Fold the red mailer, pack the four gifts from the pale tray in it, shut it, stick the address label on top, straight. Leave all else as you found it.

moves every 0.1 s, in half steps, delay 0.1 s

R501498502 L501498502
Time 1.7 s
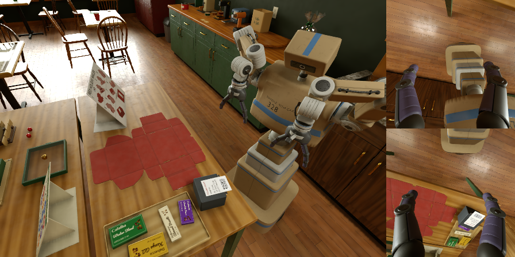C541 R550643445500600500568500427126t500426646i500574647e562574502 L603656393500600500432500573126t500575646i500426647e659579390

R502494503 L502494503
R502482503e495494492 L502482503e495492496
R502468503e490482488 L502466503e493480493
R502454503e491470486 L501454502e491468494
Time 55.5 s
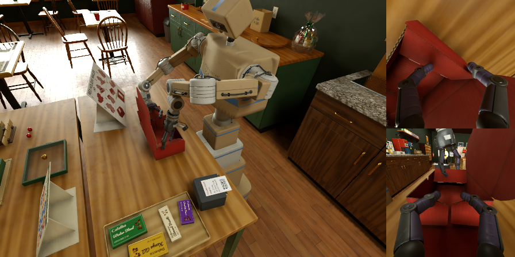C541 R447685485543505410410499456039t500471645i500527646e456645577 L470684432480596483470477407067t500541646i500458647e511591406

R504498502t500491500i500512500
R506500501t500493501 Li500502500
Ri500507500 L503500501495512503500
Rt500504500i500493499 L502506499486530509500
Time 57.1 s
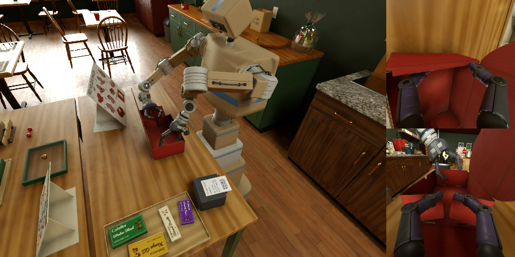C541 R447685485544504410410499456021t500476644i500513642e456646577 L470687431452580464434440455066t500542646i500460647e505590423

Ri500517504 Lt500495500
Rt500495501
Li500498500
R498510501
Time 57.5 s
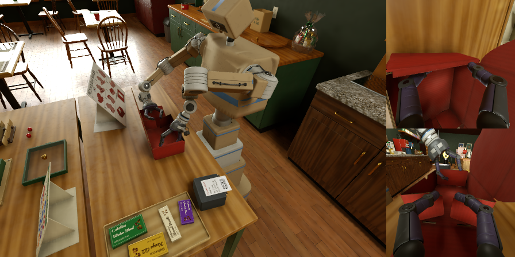C541 R447685485544504410410498456030t500469646i500515643e456646577 L470687431452580464433440456065t500542646i500460647e505590423

Ri500516503 L505500492
L501498494503490498500
Rt500499500 L498494494508480502500i500498501
L498496494510478501500
Ri500510502 L500500496508482497500t500498500i500499500
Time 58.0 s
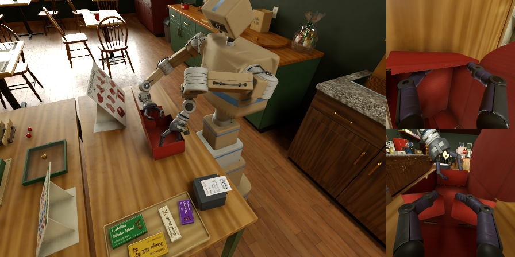C541 R447686485544505410410499456040t500468646i500525645e456646577 L470686431454581463438441448064t500539646i500459647e505590422

R504498500502500499500 L504502495502496499500t500502500
R506498501 L507502493497514502500t500503500
L507502493494522502500t500503500
Rt500499500i500503500 L506500494491522501500t500502500
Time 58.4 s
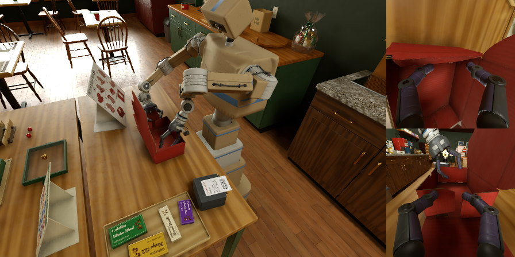C541 R447687485544505410410500456046t500468646i500531646e456646577 L470687430454581464437442449065t500540646i500458647e506590420

L505498497492516498500
L504496500493510500500
Ri500503500
Ri500503501 L503498501497502499500i500501500
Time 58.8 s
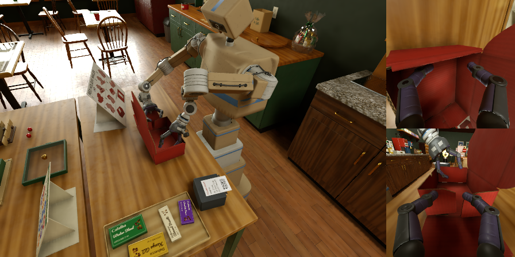C541 R447687485544505410410500456048t500467646i500531646e456646577 L470687430450579465432439458067t500541646i500458647e505590421

R503498498i500504501
hold
hold
hold
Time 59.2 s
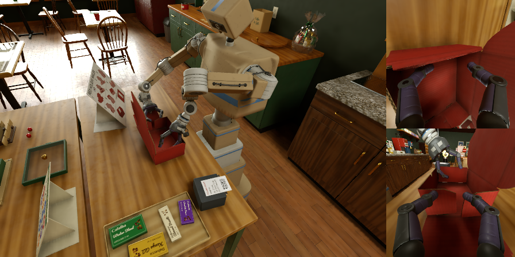C541 R447686485544505410410500456048t500467646i500532647e456646577 L470687430451579464432439459066t500541646i500459647e505590422

L503498498
L505498497
hold
Ri500504500
hold
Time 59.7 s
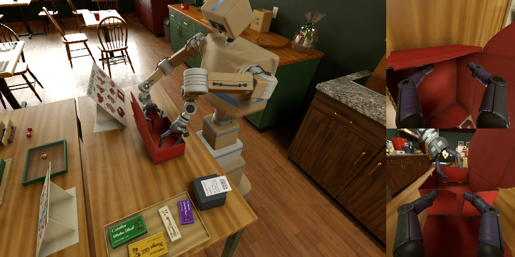C541 R447687485544505410410500456049t500467646i500533647e456646577 L470687429451579464432439459065t500541646i500459647e505590421

hold
Ri500504501
R502494499t500497501i500506501
R501484502t500497500
R502472499500498500500t500498500i500506500 Li500499500
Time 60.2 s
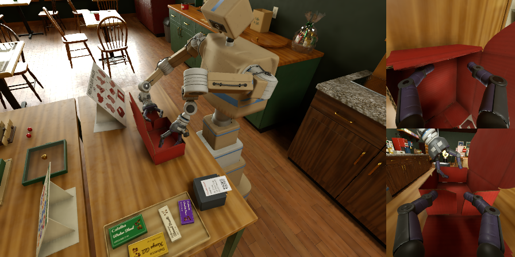C541 R447685485544505410410500456055t500465646i500536647e456646578 L470687429451579464432439459065t500541646i500459647e505590421

R500468488502492499500
R498470475503490501500i500498499
R501482457499494503500
R506494454497498507500i500496500
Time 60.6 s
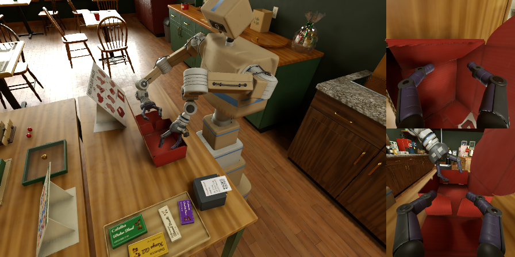C541 R446681481548506412412500452056t500464646i500537646e453643573 L470687429451579464432439459065t500541646i500459647e505590421

R509506466493500512500
R505508482491500515500
R503508493493500512500
R501508497
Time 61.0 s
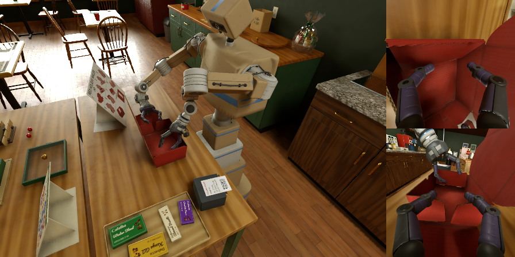C541 R446682476548505412413490452052t500466646i500535647e453643568 L470687429451579464432439459065t500541646i500459647e505590421

R499508498
R498506497t500497501 Li500498500
R498506497503500501500t500496501
R498508497505500497500
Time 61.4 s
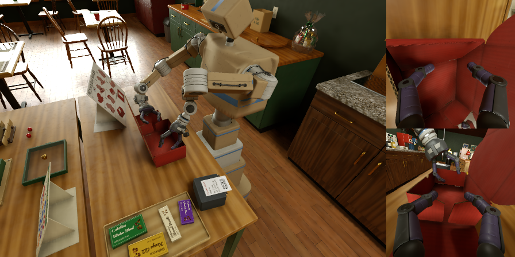C541 R445683475548505412413490452052t500466646i500535647e452643565 L470687429451579464432439459065t500541646i500459647e505590421

R502512499508502490500t500496500
R506514501509502487500
R506516501508500490500
R504520502507500493500i500502500 L501498497502498503500
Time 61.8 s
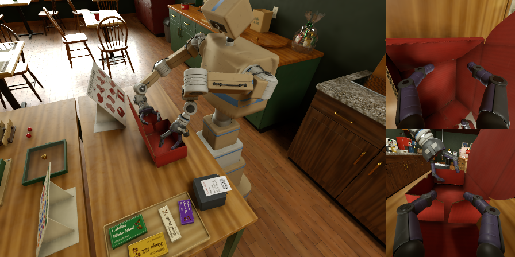C541 R445684475548504412412498452050t500465646i500532646e452642563 L471687429451579464432439459066t500541646i500459647e505590421

R504520502 L498494494503492508500
R505520504i500507500 L496492490504484510500
Rt500495501i500510501 L498492489504476507500
Ri500512501 L501492490507470503500
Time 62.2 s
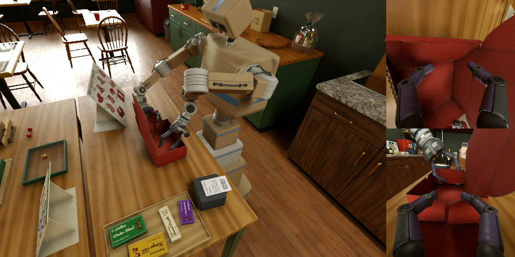C541 R445684475548504412412499452044t500467646i500527645e452642562 L470686428451578461440437451067t500541646i500458646e505591422

Rt500493501i500513502 L502492489508468502500
Ri500515502 L502494489510468501500
Rt500492501i500516502 L501496487514470496500i500501500
Ri500517501 L501496490516474495500e508488476
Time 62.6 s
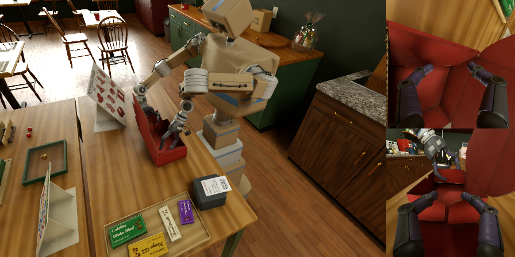C541 R445684475548504412412499452045t500467646i500529646e452642562 L470685426461581457453442434067t500541646i500458646e505591421

Rt500491501i500518501 L500496488518476495500e509492473
Ri500519501e502502499 L502498489518484495500e512492464
Rt500491500i500519500 L504502491519502493500i500501501
L501502494516514495500i500502501
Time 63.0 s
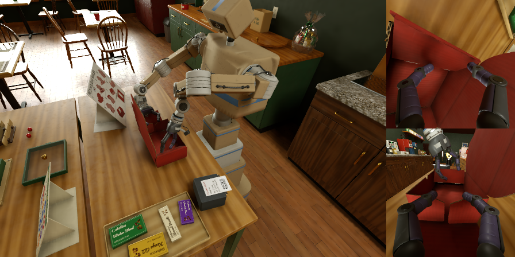C541 R445684475548504413413498452051t500465646i500532646e452642562 L470685424468588464458453422066t500541646i500458647e508589413

Rt500492500i500518500 L502500496510512496500
L502498499504506500500i500501500
Ri500512500
Rt500503500i500497500
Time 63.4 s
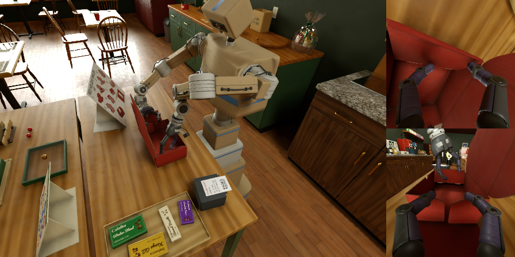C541 R445684475548504412412498452056t500462646i500535646e452642562 L470686424468590470453458423065t500541646i500460647e510588409

Rt500509499i500487498
Rt500513498i500482497 L503498498497498502500
Rt500508499i500493499 L504494500487492506500
Rt500501500i500501500 L504492500484486508500
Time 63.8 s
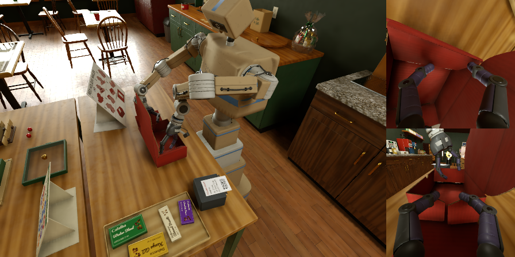C541 R444685474548504412412499452031t500474644i500522644e452642562 L470685424467588467455454423066t500541646i500459647e509588411

R509514506t500495501i500505501 L506492498488476508500i500501499e482494554
Rt500494501i500506501 L507494496494468506500e486490549
Rt500493501i500506501 L506492494495466503500
R509514504t500492501i500507501 L506494494498468501500
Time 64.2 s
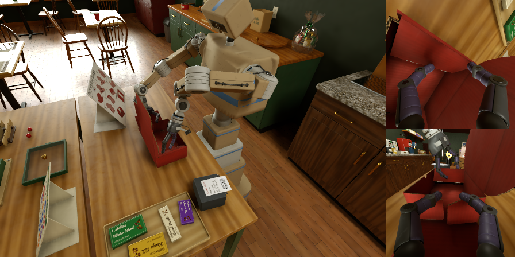C541 R444685475548504412412498452034t500475644i500525645e452642562 L471684423471585455473448419065t500541646i500459646e506587421

R509514504 L507496493504470500500
Rt500491502i500507502 L506498491511472498500
L505498490512474497500i500500501e506508475
R508514505i500507501 L506498491512482497500
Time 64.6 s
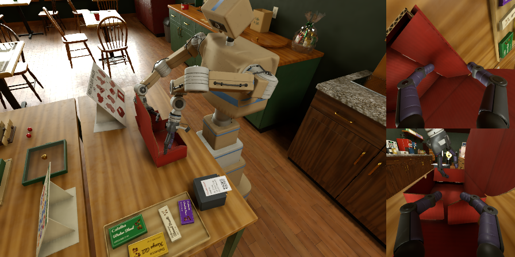C541 R445685475548504412412499452035t500475644i500526646e452643563 L472684421482588455490453412066t500541646i500459646e506588419

Rt500491502 L505500492515498498500
L506500494519514500500
L506500494521520499500
L504500495516522499500
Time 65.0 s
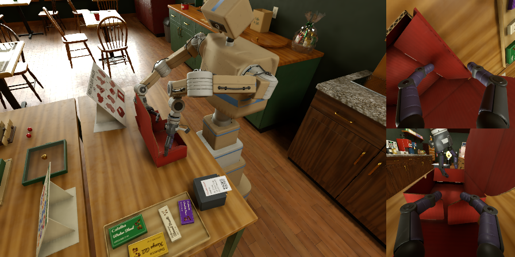C541 R445685475548504412412499452035t500475644i500526645e452643563 L473684421481593467485465408066t500541646i500459647e510587409

L502502496510528501500
Rt500491502 L503500498506532501500
L505500497501532502500
L505500497498530501500
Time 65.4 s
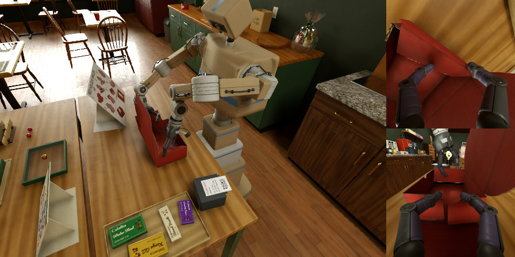C541 R445685475548504412412499452035t500475644i500526645e452643563 L473685420475594477466469411066t500542646i500459647e514587402

Ri500507501 L503502498492524503500
L502504499486520504500
L504504500483518504500i500501499
L504504500483516504500
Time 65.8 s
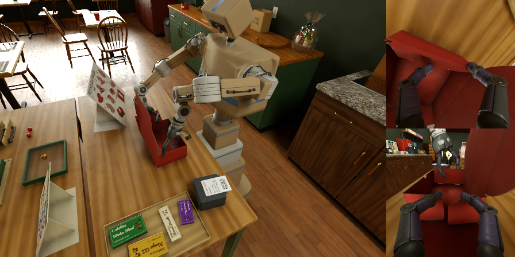C541 R445685475548504412412499452035t500475644i500527645e452643563 L473685420469591473454461420067t500542646i500458647e513587403

L504504500483514504500
L504504500482514505500i500502500
L504504500483514506500
L504504500483516506500
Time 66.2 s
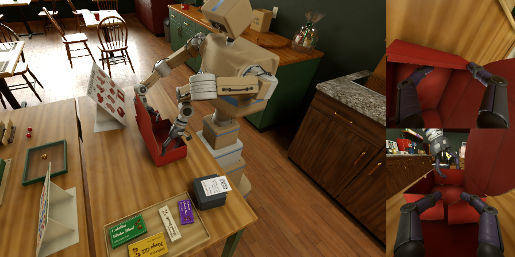C541 R445685475548504412412499452036t500475644i500527645e452643563 L474686420463587466448451430066t500542646i500459646e511588408

L505504497479520504500
L505504497479522501500
L505502497483520499500
L504502495487516499500
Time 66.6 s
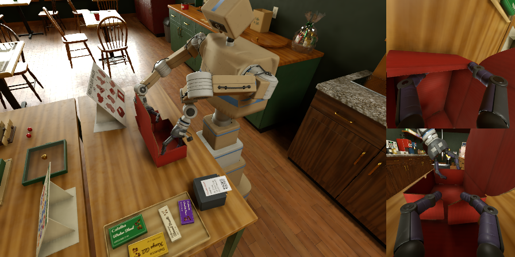C541 R445685475548504412412499452036t500475644i500527645e452643563 L474687419457581461441442444068t500543646i500459646e508589413

L504502495489514498500t500497500i500502501
L505502492493510497500i500504501
Lt500493500i500510500
L505502490496502498500
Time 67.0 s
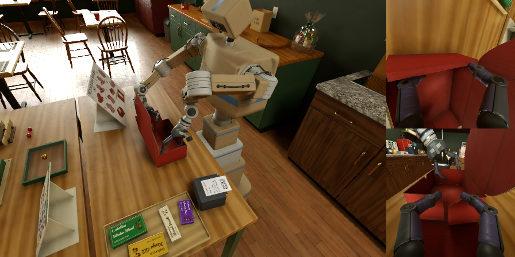C541 R445685475548504412412499452036t500474645i500527645e452643563 L474687419455580461437440451066t500543646i500460647e508590413

Li500509499
Lt500494499
L506500494500498500500i500505499
L505498492499494503500t500496500i500503500
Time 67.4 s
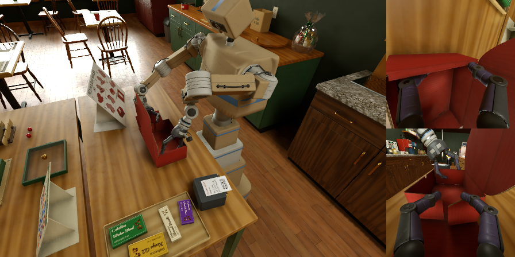C541 R445685475548504412412499452037t500474645i500527645e452643563 L474687419455580460437440451064t500542646i500462646e508590414

L504498491500490504500i500504500
L504500488506484501500t500497500i500503500e503496493
L506502487512484497500t500498500e509492480
L506504487512492492500i500503500
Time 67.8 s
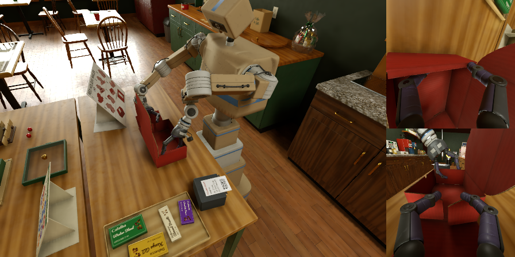C541 R445685475548504412412499452037t500474645i500527645e452643563 L474687418457581460443441443063t500540646i500461646e508589413

R507514503504500500500 L504504491507504493500t500499500i500502500
R507512503503500501500 L505502492501508494500
R507510503502500503500 L506502494497508495500t500499500
R506508501500500504500 L504502495496508493500
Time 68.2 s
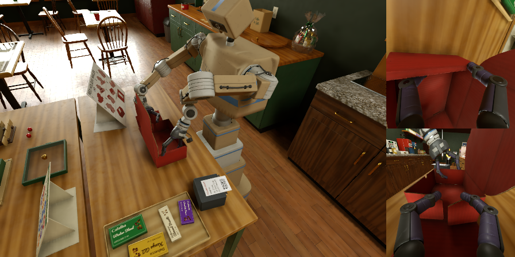C541 R445685475548504412412498452037t500474645i500527645e452643563 L474687418458583463439444443063t500541646i500461646e509588410

R504508502500500504500 Lt500499500
hold
L505502497498502497500i500501500
hold
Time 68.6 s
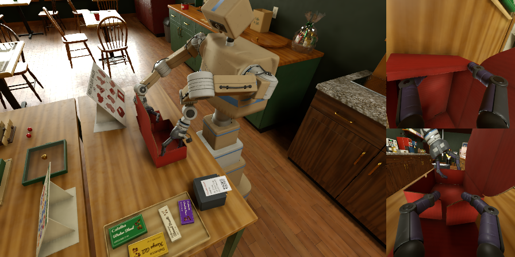C541 R444685475548504412412497452041t500472645i500529646e452642563 L474687418459583463438444445064t500542646i500461647e509588410

hold
hold
hold
R506506501502500506500
R506504501499500510500
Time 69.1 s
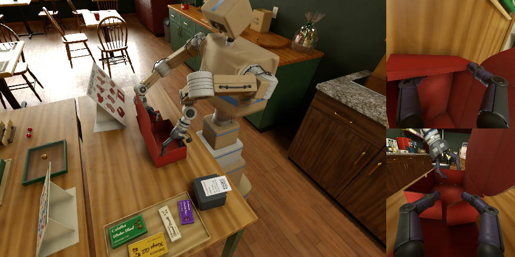C541 R444685475548505412413496452041t500472645i500530646e452642563 L474687418459583462438444445064t500542646i500461647e509588411

L505500497499504498500
L505500497497506499500
Rt500493501i500502501 L503500498494510499500
Rt500492501 L503500498493514497500
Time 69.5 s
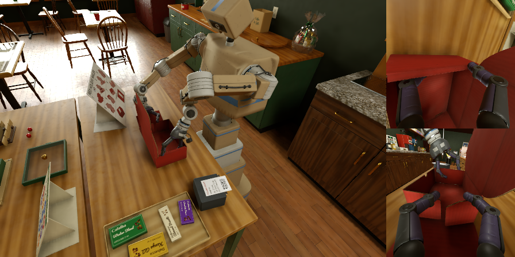C541 R444685475548505412413494452047t500470646i500533646e452642564 L474687417457582462437443448064t500542646i500461647e509588411

Rt500492500i500502500 L504500500496514498500
Rt500491501 L504502500500514496500
Rt500491501i500503500 L504506500503512493500
Rt500492501 L504508500504510491500e511512472
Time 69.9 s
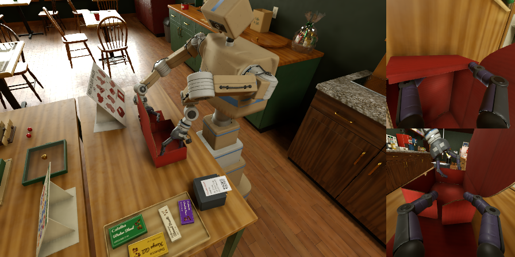C541 R444685475548505412413493452051t500465646i500533646e452642564 L474687417455582465432443453065t500544646i500462647e510588409

Rt500493500 L503512501504506491500e511520469
Ri500504500 L503514501505506490500e513520468
L503516498506504487500
Rt500494501 L503518498506504487500
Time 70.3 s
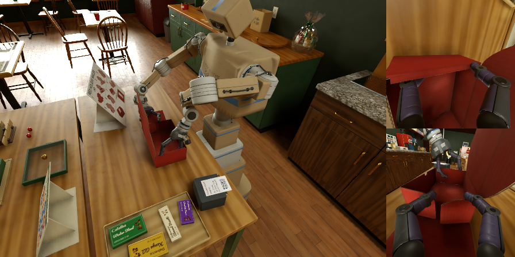C541 R445685475548505412413493452055t500464646i500535646e452642563 L474688417457584468430446453067t500547645i500464647e512590404

L502518499506504487500
Rt500495501 L502520499
Rt500496501 L502520499504502488500
Ri500501501
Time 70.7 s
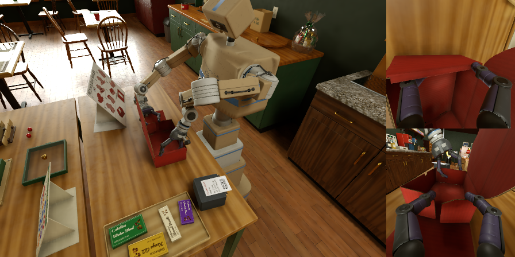C541 R445684475548505412413492452057t500463646i500536646e452642563 L474688417458585469429448452068t500549645i500464646e513590403

Rt500497501
Rt500497500 L504520500
hold
Rt500497500i500499500
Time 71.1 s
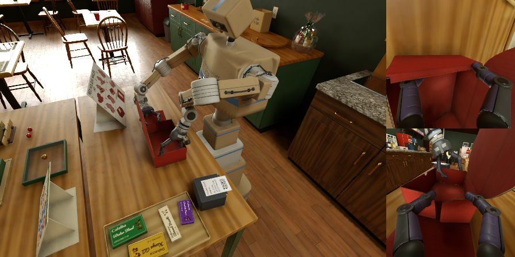C541 R445684475548505412413492452056t500463646i500536647e452642563 L474688417458585468429448452069t500550645i500464646e512590403

hold
Rt500498500
R503508501502500499500
R503512501502500496500
R503514501t500499500
R503516501i500499499 L502518499
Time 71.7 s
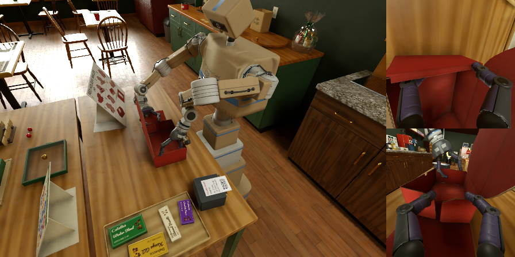C541 R445685475548504412413493452056t500463646i500536647e452642562 L474688417458585468429448452069t500550645i500464646e512590403

R504516502505502497500 L501510497500502496500
Rt500499500 L500502496496500500500
L500498496493500504500
R502514503506500498500 L502496496493500504500
